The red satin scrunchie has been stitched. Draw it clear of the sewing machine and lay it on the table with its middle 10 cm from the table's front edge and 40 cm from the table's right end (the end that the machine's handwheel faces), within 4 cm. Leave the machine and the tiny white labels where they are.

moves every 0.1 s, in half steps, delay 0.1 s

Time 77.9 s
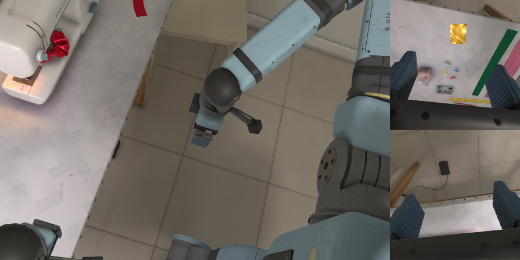C565 R544706343500600500473500404094e614610394 L465685263500600500473500404094e451650164

hold
R487504511501500503500
R466510527502500508500
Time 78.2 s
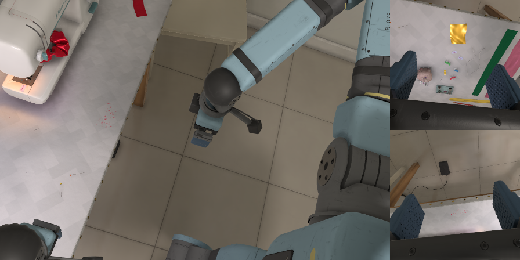C565 R542706344499600500473500404094e614611394 L465685263500600500473500404094e451650164

R445516544504500514500
R426522557503500518500
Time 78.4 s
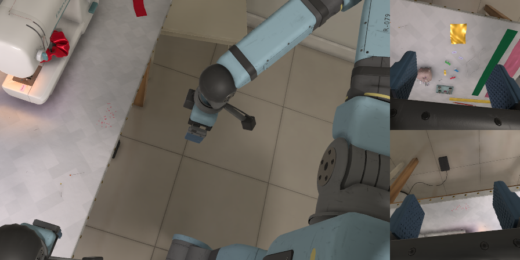C565 R536708349494600502473500404094e615616395 L465685263500600500473500404094e451650164

R418524564505500519500
R417524565507500520500
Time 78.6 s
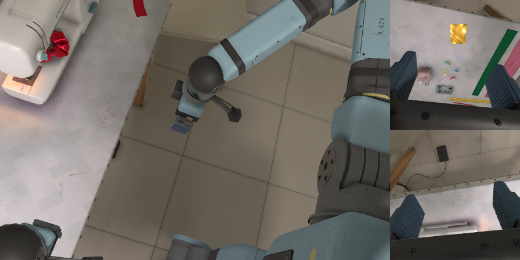C565 R527711356487599503474500404094e615626396 L465685263500600500473500404094e451650164

R416524567506502522500
R414522566506502522500
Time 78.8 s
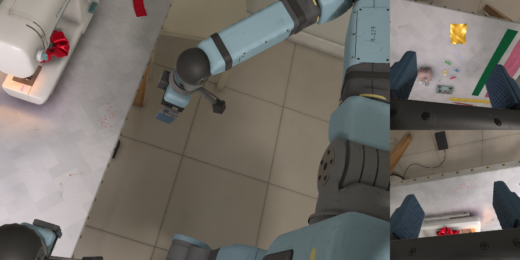C565 R518713363480598505473500404094e617640397 L465685263500600500473500404094e451650164

R414522566506500522500
R414524566507500520500
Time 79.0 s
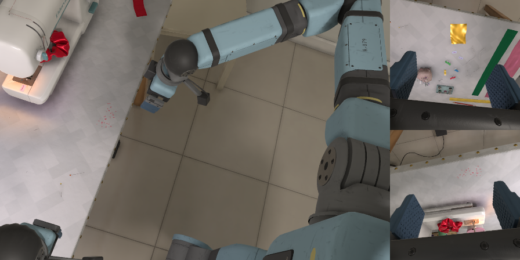C565 R509716371472596507473499404094e617655395 L465685263500600500473500404094e451650164

R415522564507500520500
R415522564508500523500
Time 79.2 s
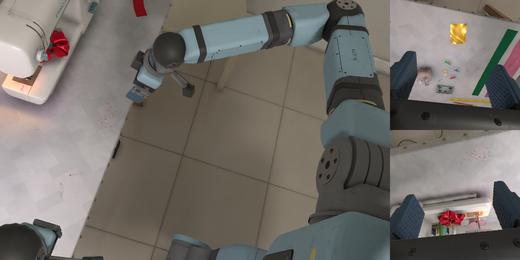C565 R499718378465593509473499404094e613667393 L465685263500600500473500404094e451650164

R414522566508502523500
R414522566506502522500
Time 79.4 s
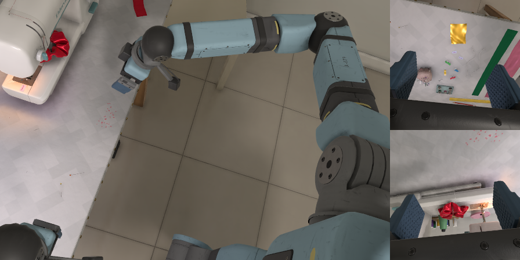C565 R490721386457590512473500404094e609675391 L465685263500600500473500404094e451650164

R415520564507500520500
R419520562507500520500
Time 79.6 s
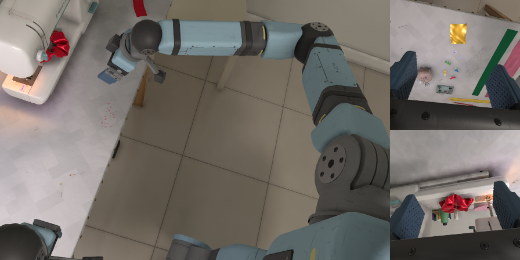C565 R480724393451586514473500404094e603682388 L465685263500600500473500404094e451650164

R431516553506500517500
R449512540504500514500
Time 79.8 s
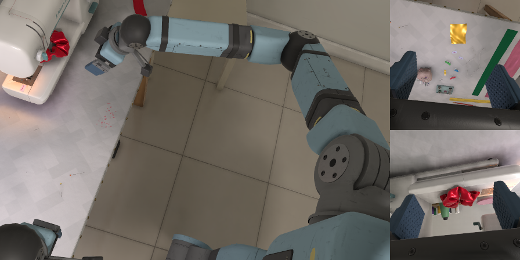C565 R474725398447583515473500404094e600685387 L465685263500600500473500404094e451650164

R470506524504500509500
hold
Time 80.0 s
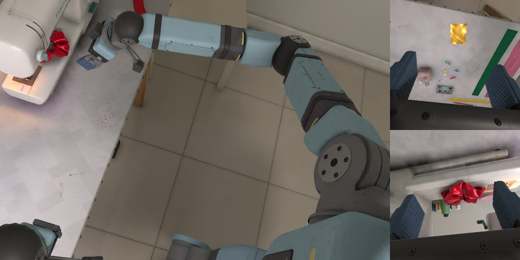C565 R469727402443581516473500404094e596688386 L465685263500600500473500404094e451650164

R497498501
hold
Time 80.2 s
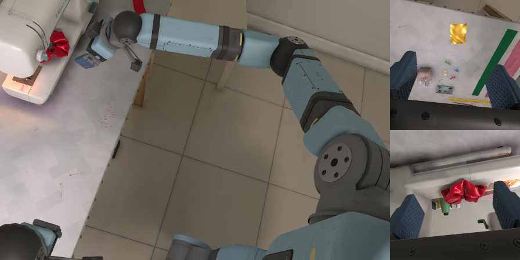C565 R469727402442580517473500404094e595689385 L465685263500600500473500404094e451650164

hold
R493502501500500504500
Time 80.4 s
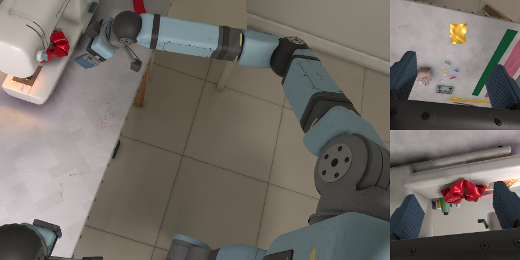C565 R469727402442580517473500404094e595689385 L465685263500600500473500404094e451650164

R480502503502500513500
R468504503504502516500
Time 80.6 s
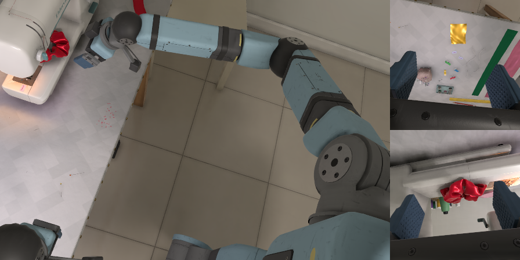C565 R466727403439577517473500404094e594691384 L465685263500600500473500404094e451650164

R463508504505502519500
R460508505506500522500
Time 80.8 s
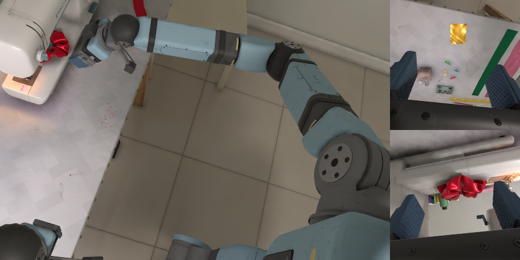C565 R462728403434572519472500404094e592694382 L465685263500600500473500404094e451650164

R461506503506500522500
R461506503506500522500
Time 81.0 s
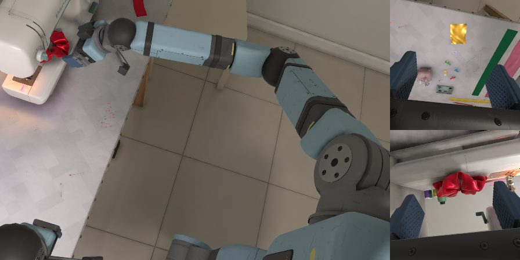C565 R459728404429568520472500404094e591695381 L465685263500600500473500404094e451650164

R462508506506500522500
R465510505506500517500
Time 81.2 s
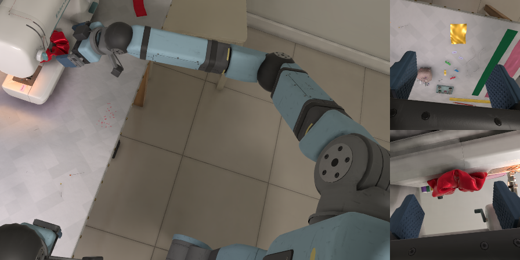C565 R454729404423559522472499404094e588700378 L465685263500600500473500404094e451650164

R468512505505500512500
R471514506502500508500
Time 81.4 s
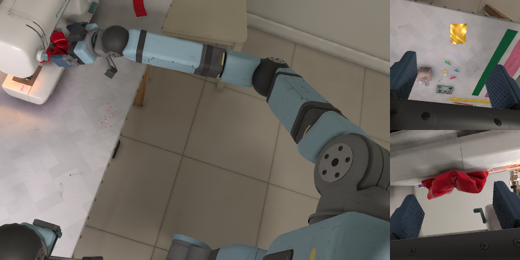C565 R450731405420555523472500404094e585702376 L465685263500600500473500404094e451650164

R473516507501502505460
R480510507501502503460
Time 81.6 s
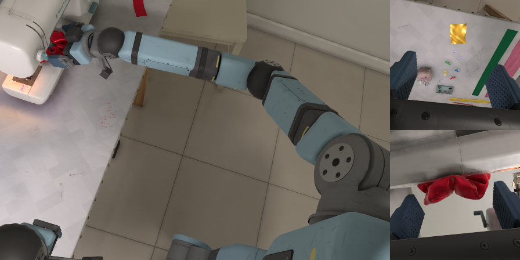C565 R448732406419554523472500404094e584703375 L465685263500600500473500404094e451650164

R489506503499500502460
R496502502500500500460
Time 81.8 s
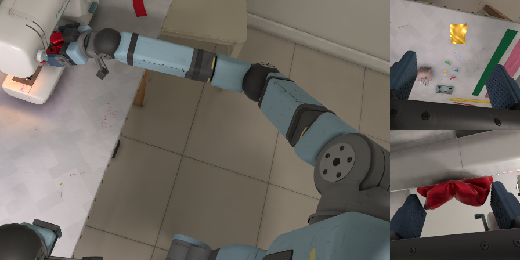C565 R446733406419553524472500404078e581704374 L465685263500600500473500404094e451650164

R498502499500500500490
R500500500500500500490
